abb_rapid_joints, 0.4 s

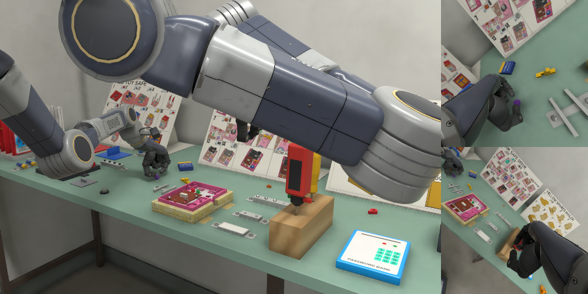R joints 61 69 -77 131 51 -90 49, 406 -171 241, 0 0 -100, 99 17 0, 4, tips 18 33 106, 18 61 108, 6 44 74, -10 40 66, -21 39 59. L joints -2 39 32 56 -2 -57 -29, 641 308 10, 0 0 -100, -100 0 0, 10, tips 18 -29 107, 18 -64 107, 6 -44 74, -10 -40 66, -22 -39 60. Torso joints 621. Base. Camera -206 -532 428, 79 55 -27, 57 -82 -1
T_ROB_R: MoveAbsJ [61.2,68.7,-77.2,130.8,51.2,-89.9,49.3], vmax, fine, tool0;
T_ROB_R: g_MoveTo 4.4;
T_ROB_R: Set_thumb [17.9,32.9,106.3];
T_ROB_R: Set_index [17.9,61.0,108.2];
T_ROB_R: Set_middle [6.5,43.6,74.2];
T_ROB_R: Set_ring [-9.9,40.1,66.0];
T_ROB_R: Set_little [-21.5,38.8,59.3];
T_ROB_L: MoveAbsJ [-1.7,38.8,31.7,56.2,-2.2,-57.2,-29.0], vmax, fine, tool0;
T_ROB_L: g_MoveTo 9.7;
T_ROB_L: Set_thumb [17.7,-29.3,106.7];
T_ROB_L: Set_index [17.9,-64.4,107.5];
T_ROB_L: Set_middle [6.2,-43.5,73.9];
T_ROB_L: Set_ring [-9.7,-39.9,66.0];
T_ROB_L: Set_little [-21.7,-39.1,59.7];
Set_torso [620.7];
Set_base [0.0,0.0,0.0];

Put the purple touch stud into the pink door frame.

T_ROB_R: g_MoveTo 4.5;
T_ROB_R: Set_thumb [18.0,32.2,106.3];
T_ROB_R: Set_index [17.6,60.9,108.2];
T_ROB_R: Set_middle [6.4,43.8,73.7];
T_ROB_R: Set_ring [-10.0,40.7,65.5];
T_ROB_R: Set_little [-21.2,38.9,59.3];
T_ROB_L: MoveAbsJ [-1.7,38.7,31.7,55.7,-2.1,-56.6,-29.0], vmax, fine, tool0;
T_ROB_L: g_MoveTo 9.5;
T_ROB_L: Set_thumb [17.8,-29.1,106.7];
T_ROB_L: Set_index [17.8,-64.4,107.9];
T_ROB_L: Set_middle [6.6,-43.7,74.3];
T_ROB_L: Set_ring [-9.7,-39.8,66.0];
T_ROB_L: Set_little [-21.5,-39.1,59.8];
Set_base [0.1,0.0,0.0];
